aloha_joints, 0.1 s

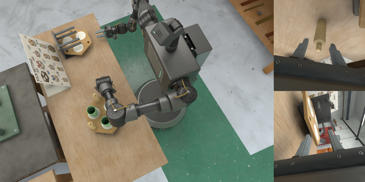R joints -36 64 -30 105 64 2 146, 381 -551 78, 99 -11 0, 0 0 100, 47. L joints 92 -1 -106 96 -52 -12 119, 489 -107 113, 18 -38 -91, 91 42 0, 58. Torso joints 750. Base. Camera 420 487 1495, -11 -31 -94, -93 37 -2
[1.606, -0.013, -1.854, 1.669, -0.909, -0.210, 2.076, 0.52, -0.620, 1.114, -0.524, 1.825, 1.111, 0.043, 2.540, 0.43, 0.750, 0.000, 0.000, 0.000]

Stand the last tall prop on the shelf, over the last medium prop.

[1.563, -0.035, -1.908, 1.618, -0.849, -0.228, 2.030, 0.52, -0.626, 1.122, -0.521, 1.835, 1.115, 0.039, 2.539, 0.43, 0.747, 0.000, 0.000, 0.000]
